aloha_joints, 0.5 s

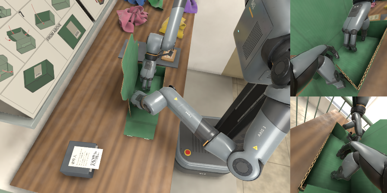R joints 66 55 -104 110 61 -17 5, 459 -41 19, 1 0 -100, 23 97 1, 53, tips 17 9 123, 26 79 124, 6 80 124, -13 40 64. L joints 7 38 -38 112 40 -53 15, 472 87 22, -15 -21 -97, -84 55 1, 33, tips 17 -12 110, 27 -80 112, 6 -44 75, -13 -40 67. Torso joints 699. Base. Camera 424 581 808, 5 -56 -83, -99 -11 2
[0.119, 0.663, -0.665, 1.955, 0.691, -0.922, 0.261, 0.34, 0.017, -0.012, 0.110, 0.027, -0.080, 0.112, 0.006, -0.044, 0.075, -0.013, -0.040, 0.067, 1.154, 0.952, -1.815, 1.923, 1.059, -0.300, 0.082, 0.56, 0.017, 0.009, 0.123, 0.026, 0.079, 0.124, 0.006, 0.080, 0.124, -0.013, 0.040, 0.064, 0.699, 0.000, 0.000, 0.000]

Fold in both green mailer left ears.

[0.141, 0.732, -0.607, 1.923, 0.829, -0.901, 0.182, 0.33, 0.017, -0.013, 0.110, 0.027, -0.080, 0.112, 0.006, -0.044, 0.074, -0.013, -0.040, 0.066, 1.136, 0.938, -1.828, 1.890, 1.067, -0.268, 0.059, 0.52, 0.017, 0.014, 0.124, 0.027, 0.079, 0.125, 0.006, 0.080, 0.125, -0.013, 0.040, 0.065, 0.698, 0.000, 0.000, 0.000]
